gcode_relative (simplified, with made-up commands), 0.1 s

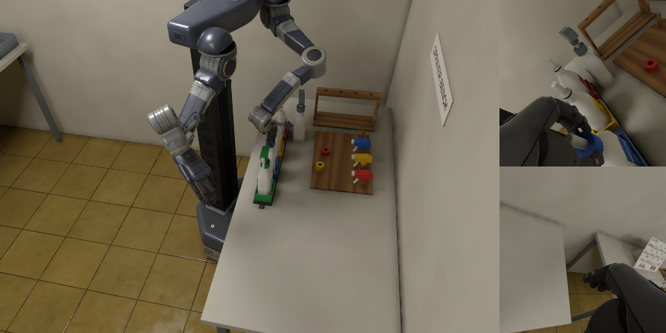R 262 -602 412, 0 0 -100, 97 -25 0, 96, tips 15 -12 123, 21 106 124, 4 106 125, -13 107 122, -28 104 102. L 231 -102 196, -1 0 -100, 25 -97 0, 28, tips 25 -25 124, 24 -68 125, 5 -67 125, -10 -43 56, -22 -42 51. Base. Camera 821 -1241 1331, -37 60 -71, 87 50 -3

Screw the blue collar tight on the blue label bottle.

T2 G91 G1 X0.0 Y-0.8 Z1.1 A0.0 B0.0 C0.0 S30.3
T2 M100 (thumb) -0.3 1.2 0.0
T2 M100 (index) 0.0 -1.4 0.0
T2 M100 (middle) -0.7 -1.0 0.1
